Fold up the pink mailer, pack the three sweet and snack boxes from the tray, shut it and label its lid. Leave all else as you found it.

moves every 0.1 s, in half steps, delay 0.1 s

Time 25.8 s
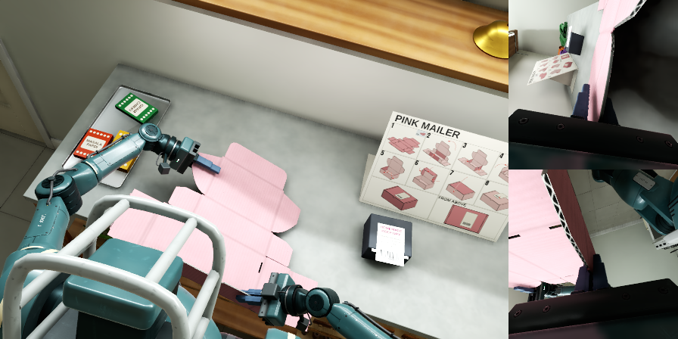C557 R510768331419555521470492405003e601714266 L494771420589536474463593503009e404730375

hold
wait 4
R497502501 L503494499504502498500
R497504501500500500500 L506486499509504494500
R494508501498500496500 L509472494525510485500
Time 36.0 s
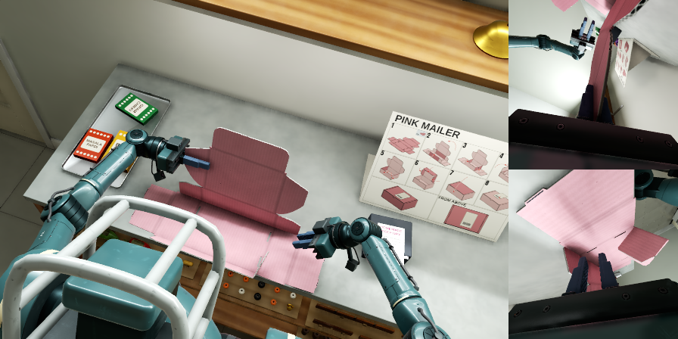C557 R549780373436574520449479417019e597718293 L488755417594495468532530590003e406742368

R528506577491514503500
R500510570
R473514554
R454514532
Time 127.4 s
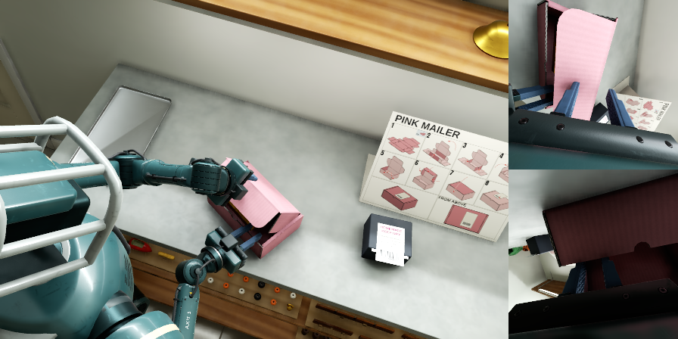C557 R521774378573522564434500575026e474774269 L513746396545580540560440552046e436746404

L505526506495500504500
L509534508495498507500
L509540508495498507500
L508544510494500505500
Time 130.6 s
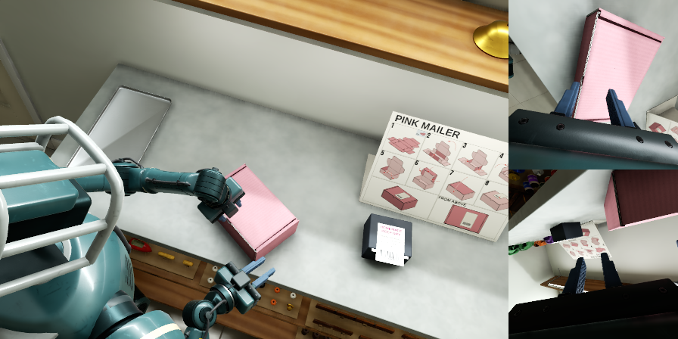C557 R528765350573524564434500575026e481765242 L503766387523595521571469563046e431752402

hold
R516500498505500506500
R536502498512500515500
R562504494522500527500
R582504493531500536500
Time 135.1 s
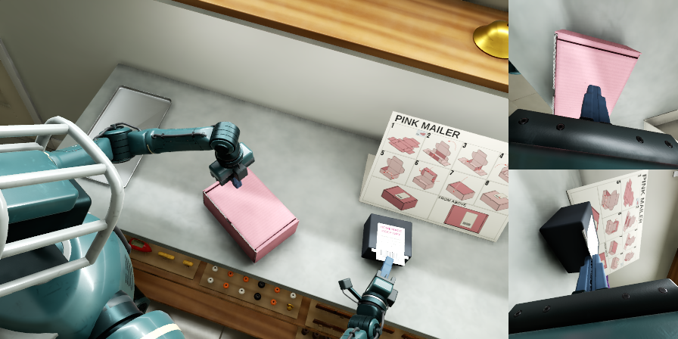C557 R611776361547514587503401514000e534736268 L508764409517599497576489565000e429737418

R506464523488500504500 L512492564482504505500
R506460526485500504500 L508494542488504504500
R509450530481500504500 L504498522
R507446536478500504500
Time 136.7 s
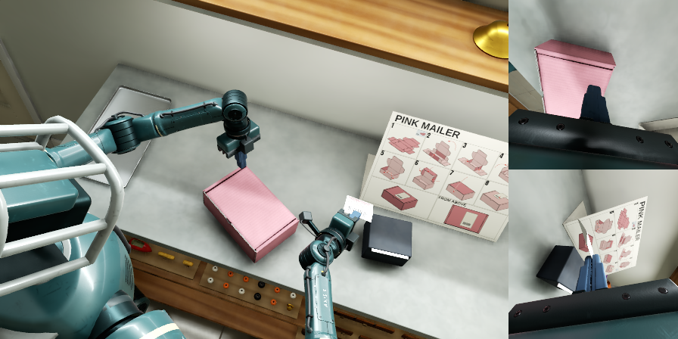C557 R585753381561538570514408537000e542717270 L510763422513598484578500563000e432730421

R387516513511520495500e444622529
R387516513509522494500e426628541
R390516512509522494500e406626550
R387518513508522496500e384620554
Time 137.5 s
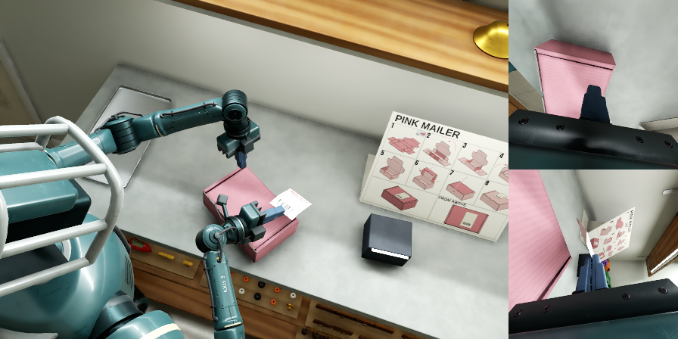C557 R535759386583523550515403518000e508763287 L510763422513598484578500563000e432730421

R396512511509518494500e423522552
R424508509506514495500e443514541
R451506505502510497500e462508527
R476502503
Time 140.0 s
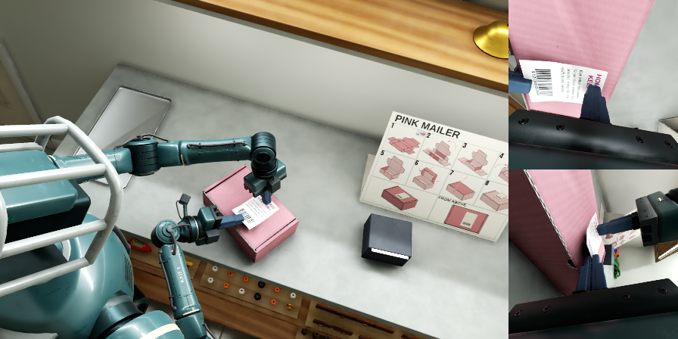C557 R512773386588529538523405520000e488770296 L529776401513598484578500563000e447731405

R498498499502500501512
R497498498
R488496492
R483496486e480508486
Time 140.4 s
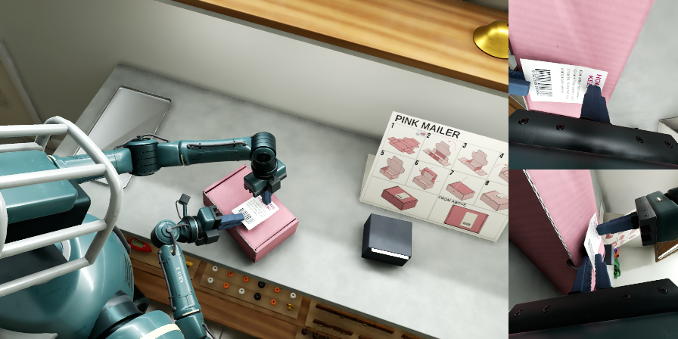C557 R511773385588529538524405519012e488770295 L529776401513598484578500563000e447731405

R481496475e469514474
R485494461e479512464
R505484443
R528474427 L500508500
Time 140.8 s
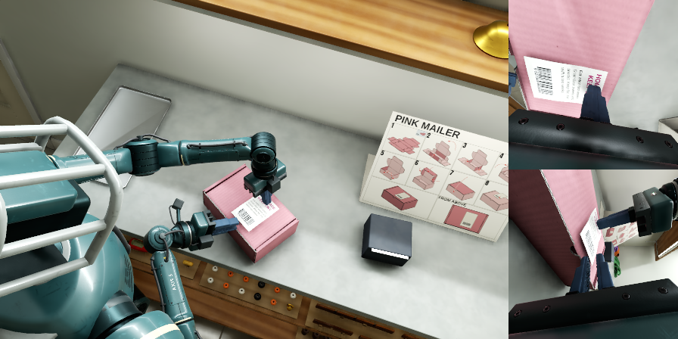C557 R508772381588530538524405519012e483772290 L529776401513598484578499563000e447731405

R544468414e538496422 L497498498
R550464408e545490417 L493490493
R552464410e543482416 L480488484
R549466414e538476419 L471494475
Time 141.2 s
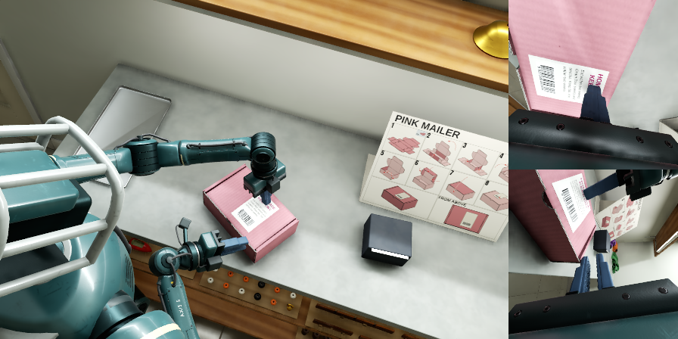C557 R515765363587530539524405519012e490771274 L528775400513598484578500563000e447732406

R538474434e531478434 L476510481
R527482453e520482456 L488522489
R514490476e510490478 L495516497
L497508498
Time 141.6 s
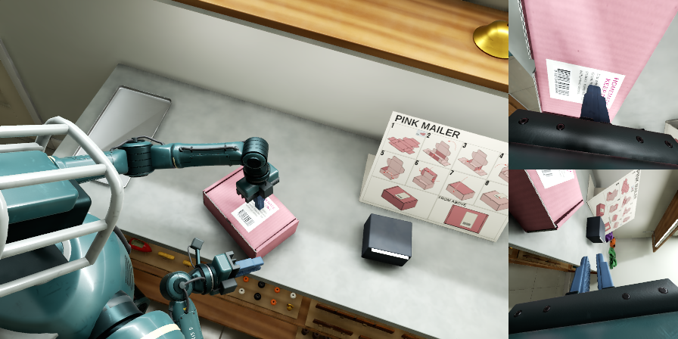C557 R523759348587530539524405519012e497767260 L524776396513598484578499563000e443736407

L495498497
L488490492
L480488484
L472494476
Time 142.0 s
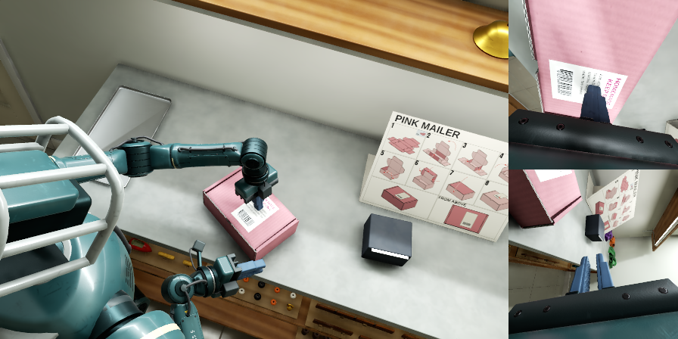C557 R524759347588529538524405519012e497767259 L523775395513598484578500563000e442737408

L477510480
L488520489
L495516497
L498506499
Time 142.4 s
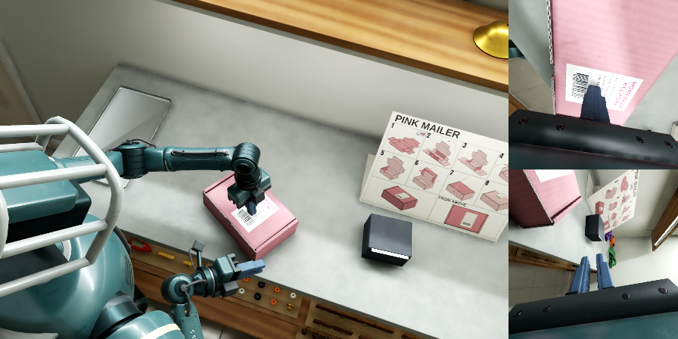C557 R524759347588529538524405519012e497767259 L518776392513598484577500563000e438740408

L495496497
L490488493
L480486484
L472496476
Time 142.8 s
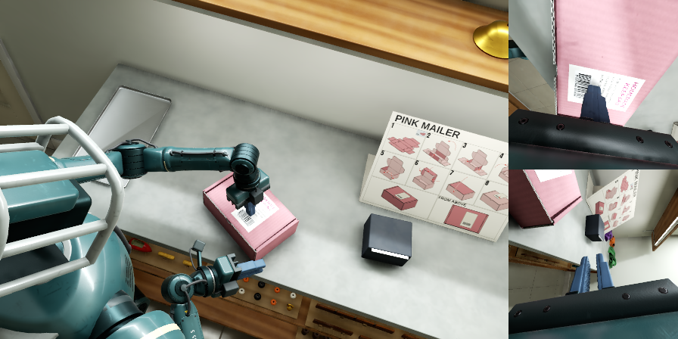C557 R524759347588529538524405519012e497767259 L517775391513598484578500563000e438740408

L477510480
L488520489
L496516495
hold
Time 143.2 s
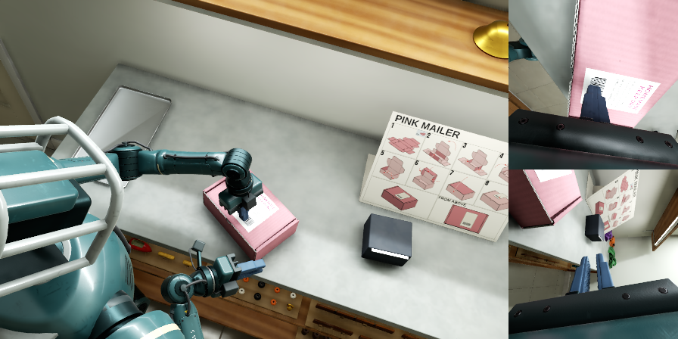C557 R524759347588529538524405519012e497767259 L513776387513598484578500563000e435743409

L498506499
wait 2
R500500500500500500540 L498496499499500502540
R500500500500500500540 L497482501499500502540
R500500500500500500540 L493458507500500500540
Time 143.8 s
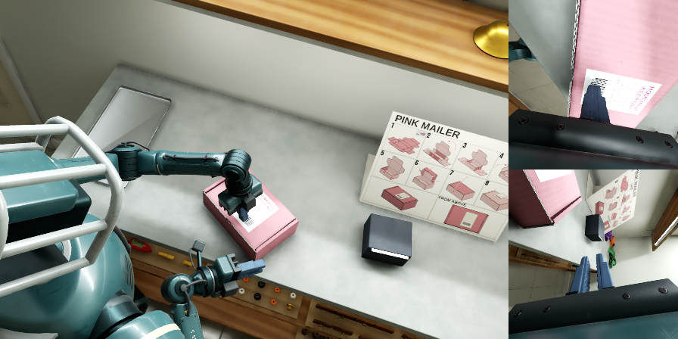C557 R524759347588529538524405519012e497767259 L513776387513598484578499563000e434744409

R500500500500500500540 L484444516500500500540e494470530
R500500500500500500538 L464440536500500500540e474454560
L446444555500500500540e449444579
L433446566500500500535e435444577
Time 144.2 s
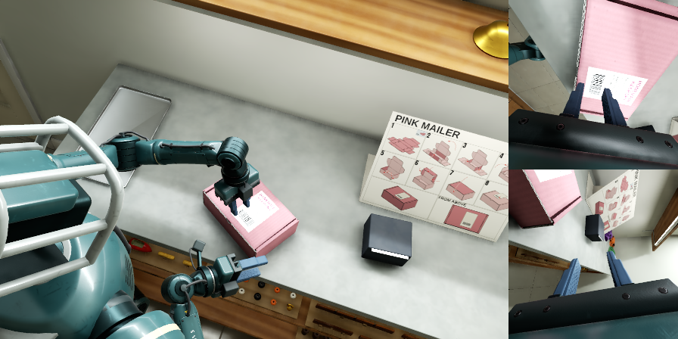C557 R524759347588529538524405519049e497766259 L509766391513598484578500563035e433738415

L429446568e428444570
L428448567e424442562
L431450566499500502500e426444551
L445460552
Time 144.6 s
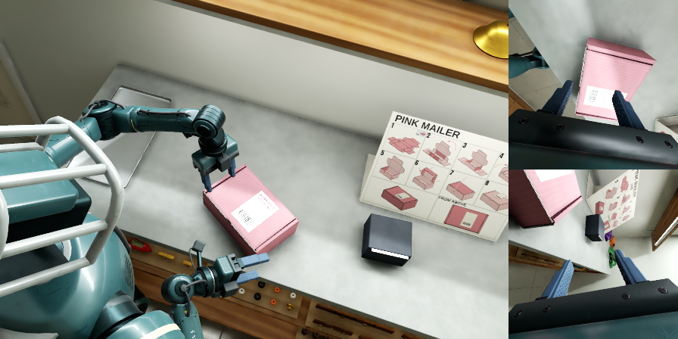C557 R524759347588529538524405519069e497767259 L496756403514598485577499563067e418726431

L463474533
L482486516
hold
hold
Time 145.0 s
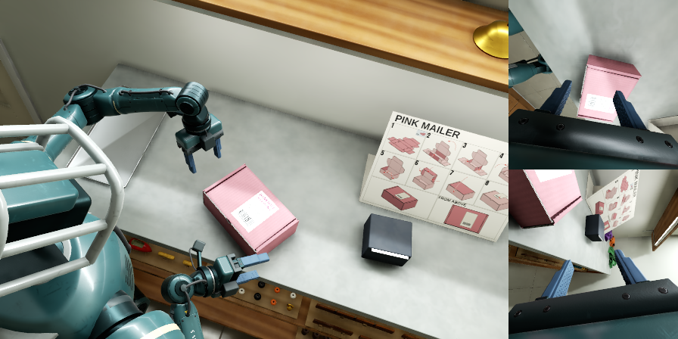C557 R524759347588529538524405519069e497767259 L485748413513598484578500563070e409720435

hold
hold
hold
hold
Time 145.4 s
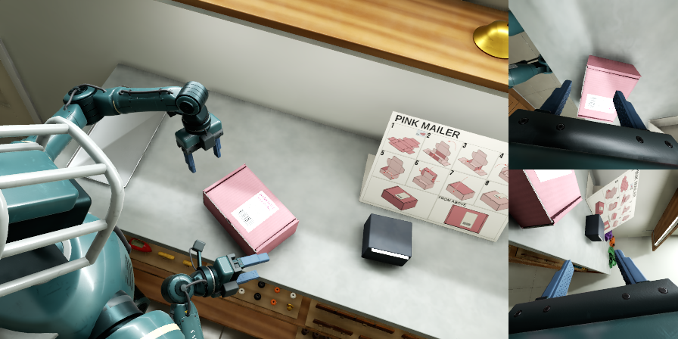C557 R524759347588529538524405519069e497767259 L485748413513598484578500563070e409720435

hold
hold
hold
hold
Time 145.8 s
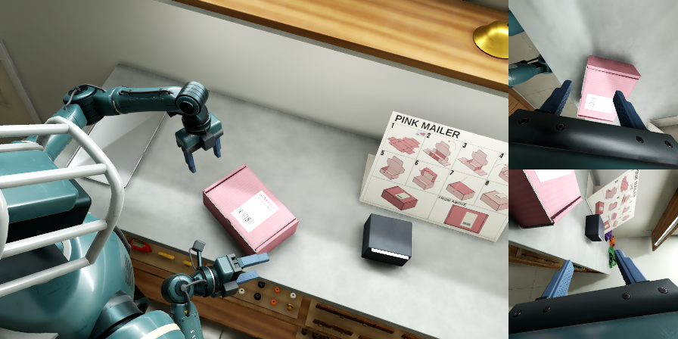C557 R524759347588529538524405519069e497767259 L485748413513598484578500563070e409720435

done
